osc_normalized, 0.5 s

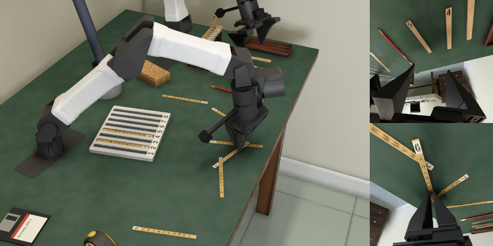R 469 -42 813, 6 25 -97, -97 23 0, 8. L 336 303 912, 42 -4 -91, 40 91 14, 75. Camera 837 -940 1626, -40 68 -61, 86 51 1

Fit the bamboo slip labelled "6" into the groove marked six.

[-0.310, -0.054, 0.216, 0.005, -0.006, -0.363, 0.91, 0.000, 0.000, 0.000, 0.000, 0.000, 0.000, -1.00]
